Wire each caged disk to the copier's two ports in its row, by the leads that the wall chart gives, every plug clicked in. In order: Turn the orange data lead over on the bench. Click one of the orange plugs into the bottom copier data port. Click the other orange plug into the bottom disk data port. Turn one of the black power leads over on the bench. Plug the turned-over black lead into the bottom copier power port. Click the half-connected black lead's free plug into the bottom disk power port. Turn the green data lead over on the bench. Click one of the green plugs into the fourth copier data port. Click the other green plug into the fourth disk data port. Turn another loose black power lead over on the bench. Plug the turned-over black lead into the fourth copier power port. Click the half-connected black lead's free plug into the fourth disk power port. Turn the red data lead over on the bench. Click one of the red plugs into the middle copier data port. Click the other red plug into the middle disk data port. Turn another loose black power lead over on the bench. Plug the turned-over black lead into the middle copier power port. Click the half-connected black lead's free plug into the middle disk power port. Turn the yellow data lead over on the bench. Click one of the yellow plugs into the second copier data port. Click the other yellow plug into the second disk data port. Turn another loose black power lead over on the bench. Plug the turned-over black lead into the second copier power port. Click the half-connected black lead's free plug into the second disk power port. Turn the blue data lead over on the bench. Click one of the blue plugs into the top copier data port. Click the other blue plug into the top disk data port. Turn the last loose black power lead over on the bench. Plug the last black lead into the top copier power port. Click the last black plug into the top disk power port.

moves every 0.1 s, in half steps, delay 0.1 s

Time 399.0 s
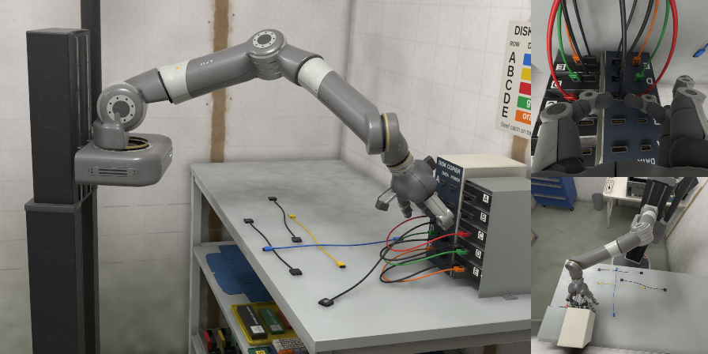C515 R605619618559576526468493595016t500478658i530602674m500518661r470596675e503533670

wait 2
R501500502501502502500
R503500501499502503500
R504500500499500503500
R507500501
R507500501501502502500
R507500501
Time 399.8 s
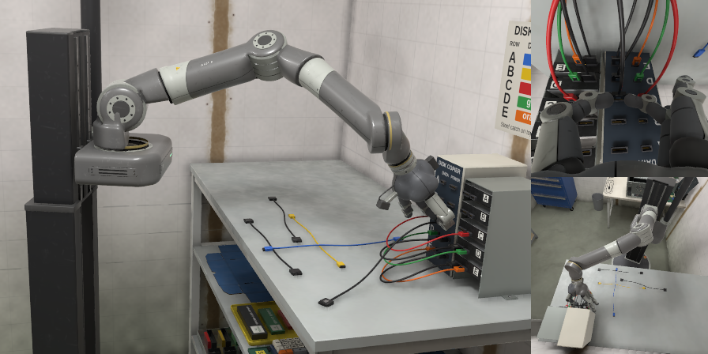C515 R606619618558577526468493595016t500478658i530602674m500518661r470597674e504534670

R507500501
R504500500
hold
R503500501
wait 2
Rt500507497i500505497m500488493r500497502
